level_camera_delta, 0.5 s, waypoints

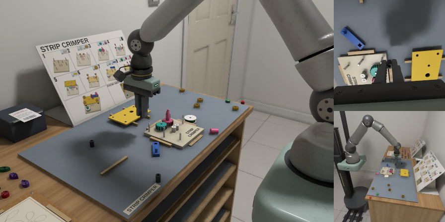R -74 398 831, -1 100 0, -82 -1 57, 11. Base. Camera 486, 1 43 90, 100 -1 0

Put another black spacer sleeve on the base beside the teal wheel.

R522505495499500499489
